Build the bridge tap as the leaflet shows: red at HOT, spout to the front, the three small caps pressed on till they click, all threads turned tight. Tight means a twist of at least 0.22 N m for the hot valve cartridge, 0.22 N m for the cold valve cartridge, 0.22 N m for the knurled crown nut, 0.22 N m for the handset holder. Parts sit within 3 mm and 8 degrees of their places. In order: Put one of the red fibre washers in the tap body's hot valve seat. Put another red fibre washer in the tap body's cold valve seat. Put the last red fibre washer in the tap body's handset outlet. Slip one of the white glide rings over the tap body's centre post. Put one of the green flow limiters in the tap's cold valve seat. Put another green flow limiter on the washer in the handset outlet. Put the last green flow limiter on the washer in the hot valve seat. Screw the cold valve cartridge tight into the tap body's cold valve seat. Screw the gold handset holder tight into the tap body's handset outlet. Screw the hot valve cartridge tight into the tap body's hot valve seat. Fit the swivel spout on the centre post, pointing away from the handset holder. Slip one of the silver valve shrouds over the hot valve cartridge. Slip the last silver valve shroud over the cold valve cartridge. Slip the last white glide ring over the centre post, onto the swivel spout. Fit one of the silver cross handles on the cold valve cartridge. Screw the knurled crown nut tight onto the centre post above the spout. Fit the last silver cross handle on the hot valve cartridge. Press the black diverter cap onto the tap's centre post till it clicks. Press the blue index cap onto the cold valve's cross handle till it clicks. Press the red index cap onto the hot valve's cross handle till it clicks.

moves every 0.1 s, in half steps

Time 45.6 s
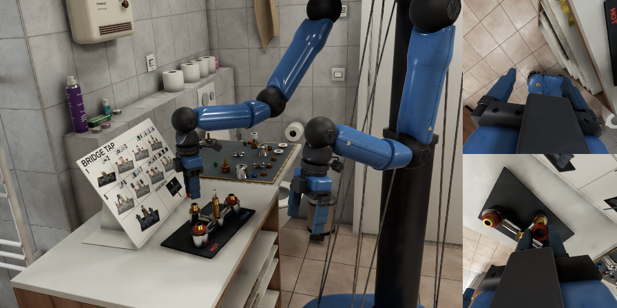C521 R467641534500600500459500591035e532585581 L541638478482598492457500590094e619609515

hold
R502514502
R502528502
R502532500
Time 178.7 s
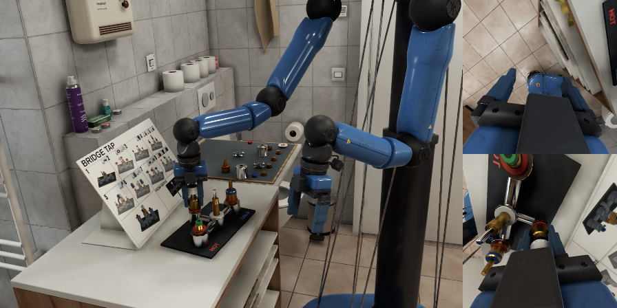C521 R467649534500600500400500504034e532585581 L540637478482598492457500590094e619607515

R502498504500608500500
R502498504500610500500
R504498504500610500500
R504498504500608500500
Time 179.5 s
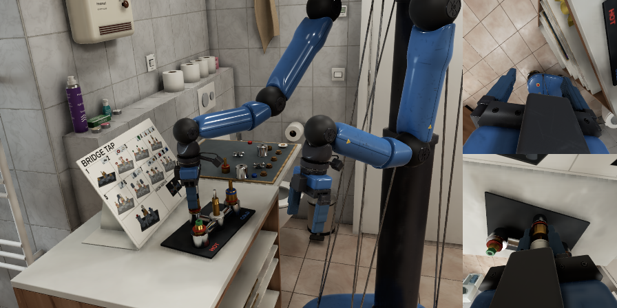C521 R467649534500600500513500599034e532584581 L540637478482598492457500590094e619607515

R504498502500608500500
R504498502500608500500
R504498502500610500500
R504496502498610500500
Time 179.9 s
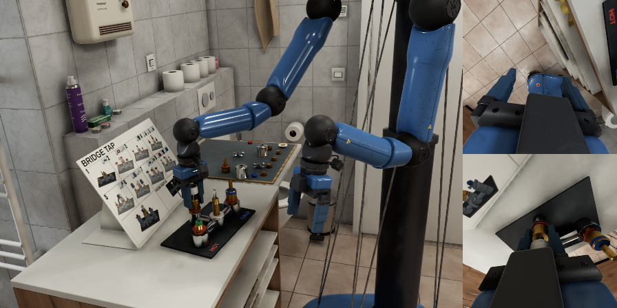C521 R467649535500600500582500557034e532584581 L540637478482598492457500590094e619607515

R504496500498608500500
R504496500500608500500
R504496500500610500500
R504496500500584500500
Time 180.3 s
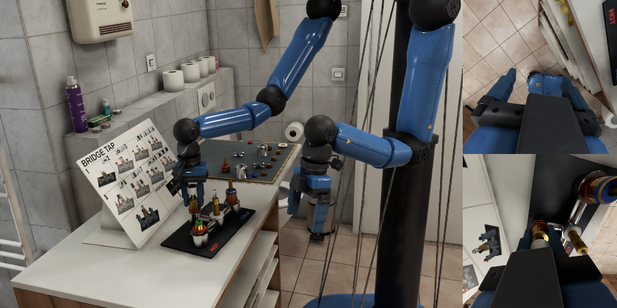C521 R467649535500600500598500480034e532585581 L540637478482598492457500590094e619607515

R502496500500540500500
hold
hold
R502496500500500500512
hold
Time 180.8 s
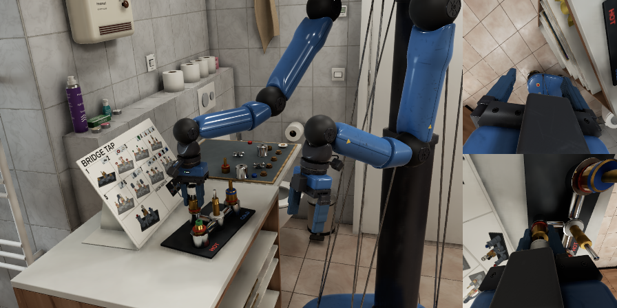C521 R467649535500600500596500471034e532585581 L540637478482598492457500590094e619607515

hold
hold
R502500500500492500500
R502500500500454500500
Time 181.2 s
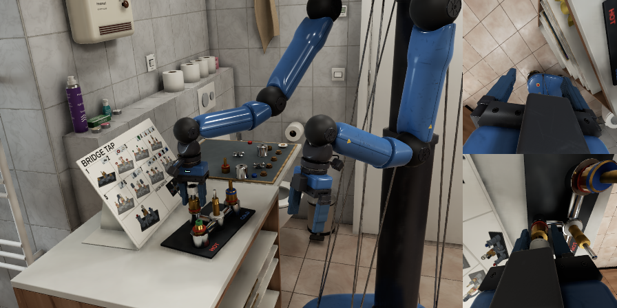C521 R467649535500600500596500473046e532585581 L541637478482598492457500590094e619607515

R500500500500412500500
R500500502500394500500
R500500502500392500500
R500500500500392500500
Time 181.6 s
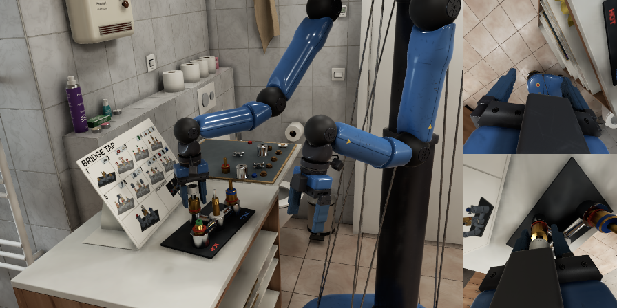C521 R467649535500600500589500545046e532585581 L541637478482598492457500590094e619607515

R500500500500392500500
R502498500500390500500
R500500500500390500500
R500500500500392500500
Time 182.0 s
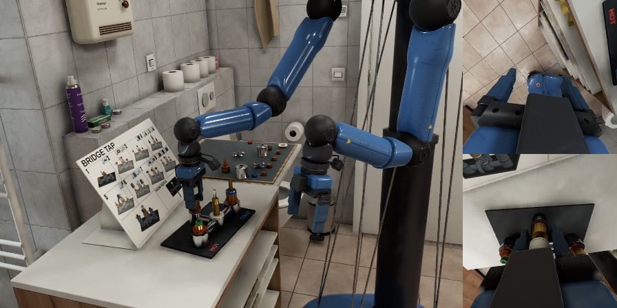C521 R467649535500600500527500596046e532585581 L541637478482598492457500590094e619607515

R500498502500392500500
R500498502502392500500
R500500500502392500500
R502500498500390500500
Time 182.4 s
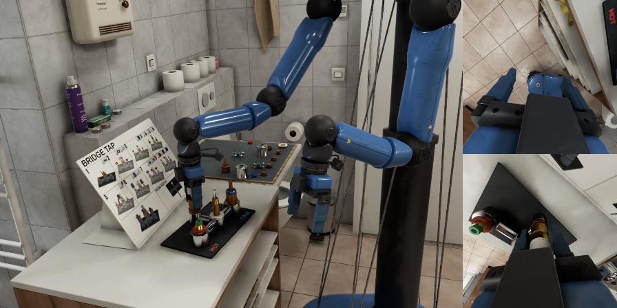C521 R467649535500600500448500585046e532585581 L541637478482598492457500590094e619607515

R502500500500390500500
R500500500500392500500
R500498500500392500500
R500498502500392500500
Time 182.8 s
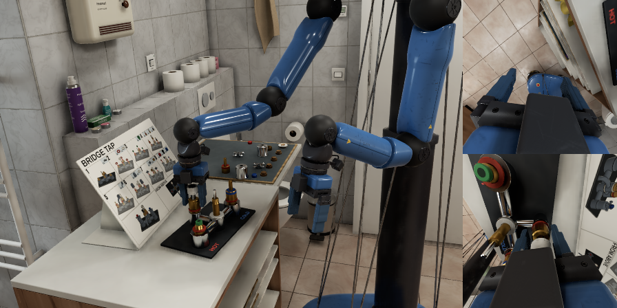C521 R467649534500600500402500519046e532585581 L541637478482598492457500590094e619607515

R500500502500392500500
R500500500500392500500
R500498500500392500500
R500498500500390500500
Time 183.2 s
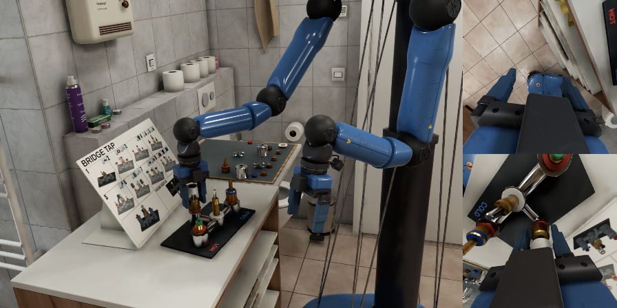C521 R467649535500600500420500441046e532585581 L541637478482598492457500590094e619607515

R500500500500390500500
R500500500500392500500
R500500500500400500500
R502498500500438502500
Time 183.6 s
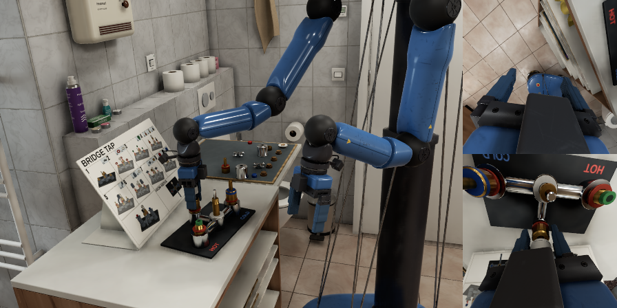C521 R467649535500600500487500401046e532584581 L541637478482598492457500590094e619607515

R502498500500478502500
R500500500500496500500
R500500500500500500476
hold
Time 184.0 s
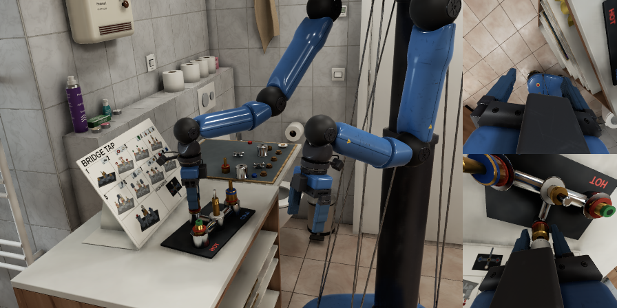C521 R467649535500600500498500400046e532585581 L541637478482598492457500590094e619607515

hold
hold
hold
hold
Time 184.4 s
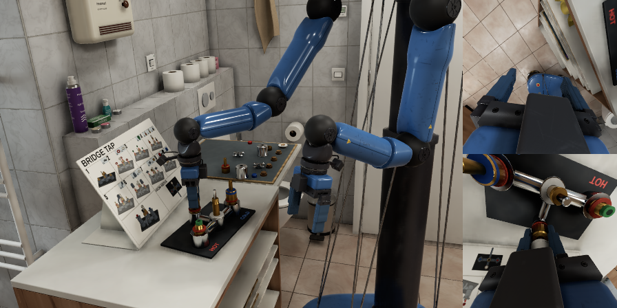C521 R467649534500600500497500400033e532585581 L541637478482598492457500590094e619607515

R500500502500508500500
R500500502500546500500
R500500502500588500500
R500500502500606500500
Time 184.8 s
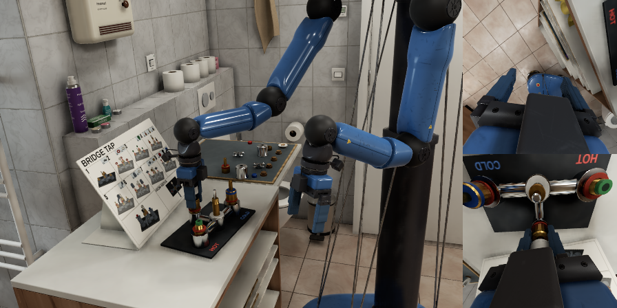C521 R467649534500600500454500411033e532585581 L541637478482598492457500590094e619607515

R500500502500608500500
R500500502498608500500
R500500502498608500500
R502500504500610500500
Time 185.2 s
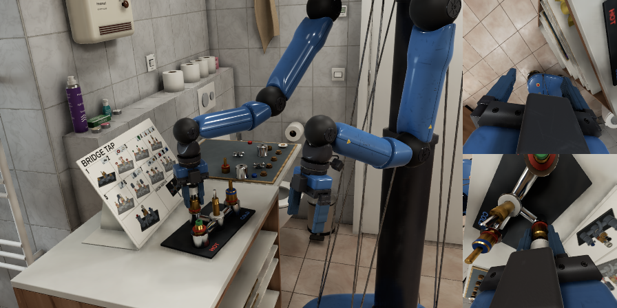C521 R467649534500600500404500473033e532584581 L541637478482598492457500590094e619607515

R502500504500610500500
R502498504500608500500
R502498504500610500500
R504498504500610500500
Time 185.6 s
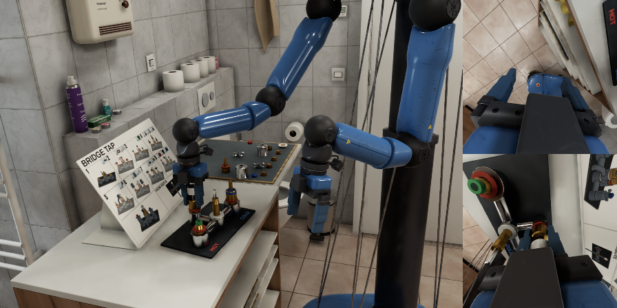C521 R467649534500600500416500554033e532584581 L540637478482598492457500590094e619607515

R504498504500608500500
R504498504500608500500
R504498504500610500500
R504498504500610500500
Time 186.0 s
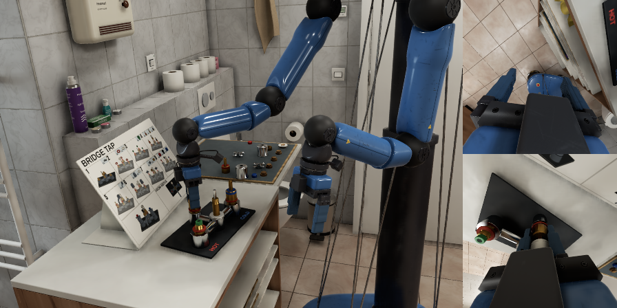C521 R467649534500600500482500598033e532584581 L540637478482598492457500590094e619607515

R506498501500608500500
R506498501500608500500
R506498501500608500500
R506498501500608500500
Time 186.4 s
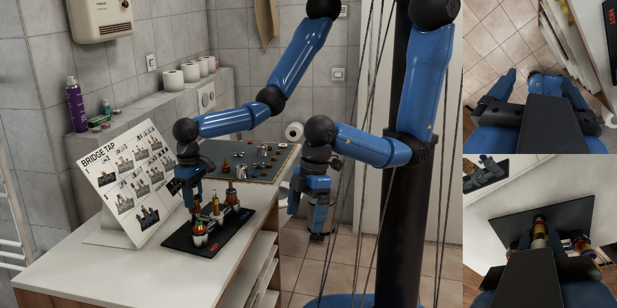C521 R467649535500600500560500580033e532584581 L540637478482598492457500590094e619607515

R506498501500610500500
R504498500500610500500
R504498500500610500500
R504498500500612500500
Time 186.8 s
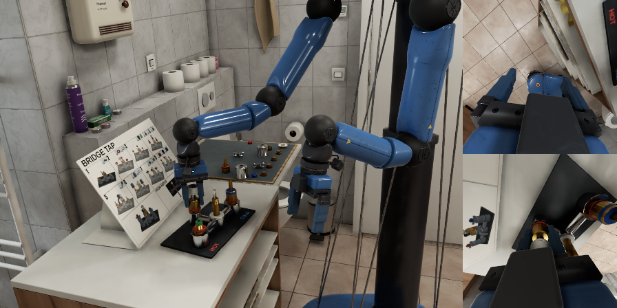C521 R467649535500600500600500510033e532584581 L540637478482598492457500590094e619607515

R504498500500604500500
R502498500500564500500
R502498500500526500500
hold
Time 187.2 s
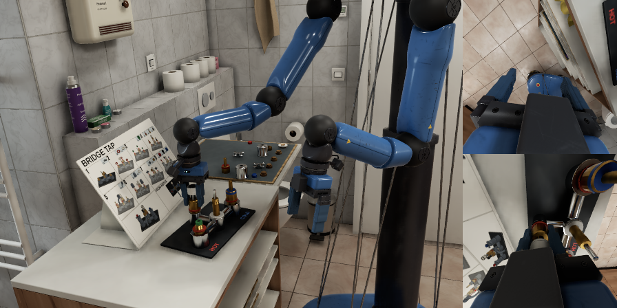C521 R467649535500600500596500471034e532585581 L541637478482598492457500590094e619607515

hold
R502498500500512500500
R502498500500524500500
R502498500500518500500
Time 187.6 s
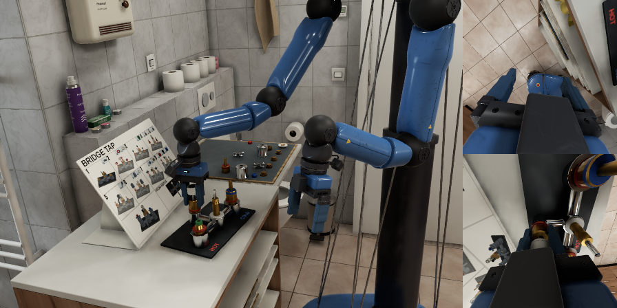C521 R467649535500600500592500462034e532585581 L540637478482598492457500590094e619607515

hold
hold
R502498500500514500500
R502498500500524500500
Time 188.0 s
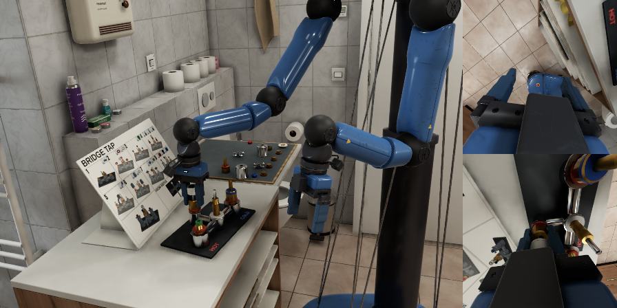C521 R467649535500600500589500455033e532585581 L540637478482598492457500590094e619607515

R502498500500518500500
hold
hold
R502498500500512500500
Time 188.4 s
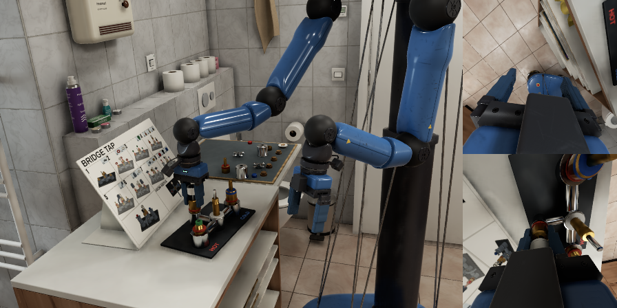C521 R467649535500600500586500450033e532585581 L540637478482598492457500590094e619607515

R502498500500522500500
R502498500500518500500
hold
hold
